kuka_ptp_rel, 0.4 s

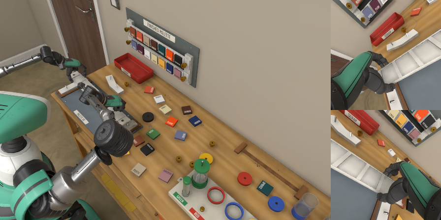R joints 137 13 -110 105 80 -70 94, 507 66 94, 1 1 -100, 100 0 1, 55, tips 16 12 124, 24 82 125, 7 82 125, -10 43 56, -22 42 51. L joints 113 92 -88 114 80 -67 23, 508 410 96, 0 0 -100, -100 0 0, 55, tips 16 -11 125, 24 -80 126, 7 -80 125, -10 -43 56, -22 -42 51. Torso joints 162. Base. Camera 106 -745 1042, 45 51 -73, 74 -67 -1

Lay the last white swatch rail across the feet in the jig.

R: PTP_REL {A1 -0.97, A2 -0.64, A3 -2.02, A4 1.97, A5 -2.46, A6 1.50, A7 2.93}
R: GRIP(39.6)
L: PTP_REL {A1 -2.11, A2 2.28, A3 -1.60, A4 2.24, A5 -1.84, A6 3.44, A7 1.26}
L: GRIP(39.6)
SET_torso({t1 1.2})
